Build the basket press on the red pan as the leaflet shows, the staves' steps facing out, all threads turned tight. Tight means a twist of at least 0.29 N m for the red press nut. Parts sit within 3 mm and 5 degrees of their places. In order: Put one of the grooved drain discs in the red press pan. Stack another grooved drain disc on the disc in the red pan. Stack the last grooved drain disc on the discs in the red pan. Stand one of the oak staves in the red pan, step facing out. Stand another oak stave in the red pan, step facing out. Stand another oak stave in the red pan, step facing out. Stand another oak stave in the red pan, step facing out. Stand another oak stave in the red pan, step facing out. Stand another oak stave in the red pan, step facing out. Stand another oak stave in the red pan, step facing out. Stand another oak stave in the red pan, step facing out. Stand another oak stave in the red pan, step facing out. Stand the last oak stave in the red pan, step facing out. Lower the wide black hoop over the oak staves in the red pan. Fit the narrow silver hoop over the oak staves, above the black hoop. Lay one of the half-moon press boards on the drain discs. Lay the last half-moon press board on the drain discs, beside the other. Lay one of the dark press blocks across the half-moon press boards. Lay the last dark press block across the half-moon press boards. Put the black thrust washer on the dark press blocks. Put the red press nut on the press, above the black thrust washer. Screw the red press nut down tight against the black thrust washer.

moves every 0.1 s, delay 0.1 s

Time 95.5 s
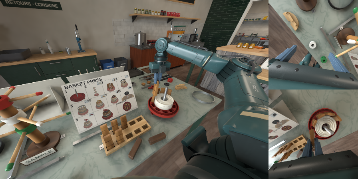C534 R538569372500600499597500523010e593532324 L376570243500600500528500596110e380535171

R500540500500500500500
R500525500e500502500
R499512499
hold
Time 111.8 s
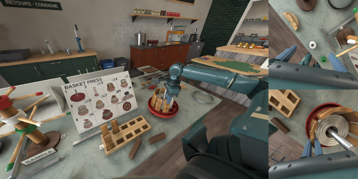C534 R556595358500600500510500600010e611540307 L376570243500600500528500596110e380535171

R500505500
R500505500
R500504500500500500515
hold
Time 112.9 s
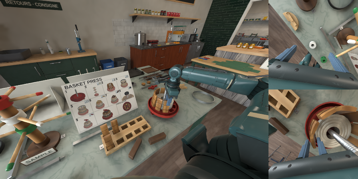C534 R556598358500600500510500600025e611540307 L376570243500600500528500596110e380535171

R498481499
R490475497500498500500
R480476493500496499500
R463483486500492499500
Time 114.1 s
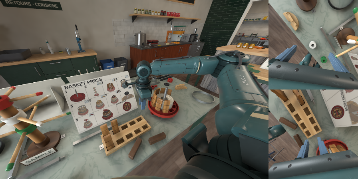C534 R509589340501600501474499597029e582525330 L376570243500600500528500596110e379535171

R441511478500487501500e441497516
R444515479500487501500e442500511
R449519481500489501500
R466523488500492501500
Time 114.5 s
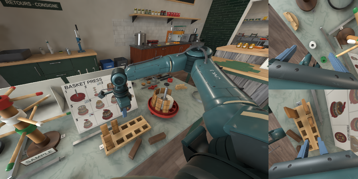C534 R484593331501600500456500590029e557523337 L376570243500600500528500596110e379535171

R482525494
R494523499500499501500
R499518500500500501470
R500511501
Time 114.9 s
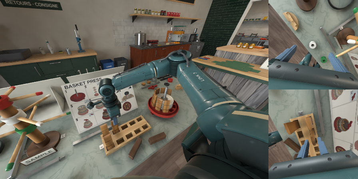C534 R474603327501600500450500586029e545528338 L376570243500600500528500596110e379535171

R501505501
R500502500
R500501500
hold
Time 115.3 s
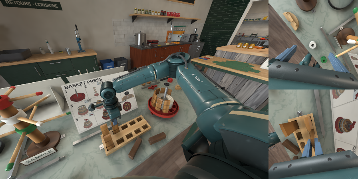C534 R474606327500600500450500586011e545529338 L376570243500600500528500596110e379535171

hold
R500491500
R501479501
R505466502e510482497
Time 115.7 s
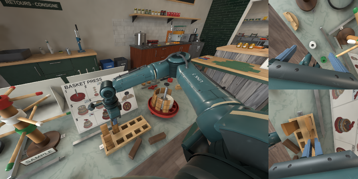C534 R474604327500600500450500586010e545529338 L376570243500600500528500596110e380535171

R513459505e517477495
R530458511
R546463517
R555466520
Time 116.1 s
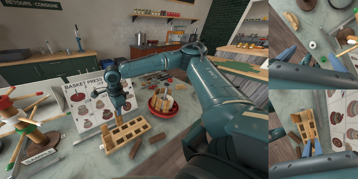C534 R484587330500600501450499586010e555521336 L376570243500600500528500596110e380535171

R557469520500499499500
R558469521e555501480
R558469521e551503477
R558470521e544507477
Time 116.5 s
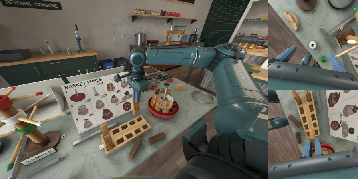C534 R508574339500600501449499586010e580521330 L376570243500600500528500596110e380535171

R557470522e540511477
R558469522e533511478
R559469522e528510479
R558469522
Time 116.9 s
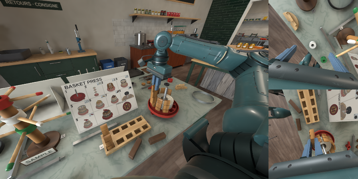C534 R532560348500600500449500586010e597525320 L376570243500600500528500596110e380535171

R556471522
R548477518e512503488
R538485514e510494487
R532494512e509494488
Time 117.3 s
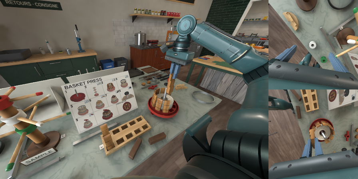C534 R554550355499600500449500586010e605528313 L376570243500600500528500596110e379535171

R527518510
R522544508
R515561506
R509565503
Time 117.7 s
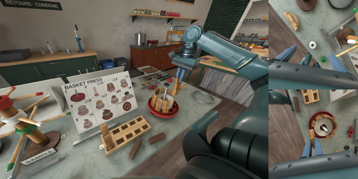C534 R564561359500600500449500586010e610533308 L376570243500600500528500596110e379535171

R504563501
R502557500
R501541500
R500526499
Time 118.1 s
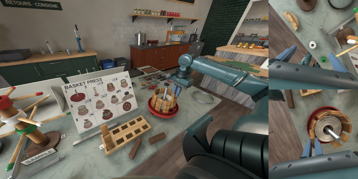C534 R566587360501600500449500586010e614542304 L376570243500600500528500596110e380535171

R500512499
R500504500
hold
hold
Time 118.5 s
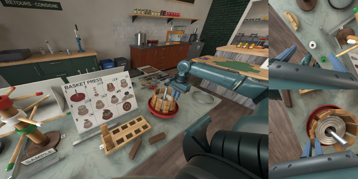C534 R566591360500600500449500586010e614544303 L376570243500600500528500596110e380535171

R500500500
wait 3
R501501500
R502503501
R502505501
R502505501500499500500
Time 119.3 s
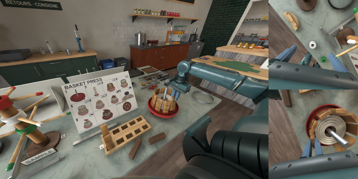C534 R567592360501600500449500586010e614544303 L376570243500600500528500596110e380535171

R501505501
R500505501
R500506500
R500506500
